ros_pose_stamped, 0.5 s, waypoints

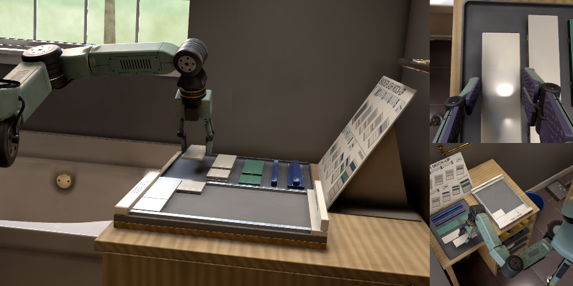R 699 276 66, 19 37 -91, 93 -35 5, 51. Base. Camera 378 -1171 360, 24 95 -19, 97 -23 7
pose: {position: {x: 0.6988, y: 0.2756, z: 0.0655}, orientation: {x: -0.801, y: -0.561, z: -0.186, w: 0.098}}
gripper: {position: 0.0511}
base: {forward: 0.0000, left: 0.0000, turn_left: 0.000}

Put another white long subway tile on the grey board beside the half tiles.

pose: {position: {x: 0.6554, y: 0.0878, z: 0.0915}, orientation: {x: -0.805, y: -0.561, z: -0.170, w: 0.091}}
gripper: {position: 0.0430}
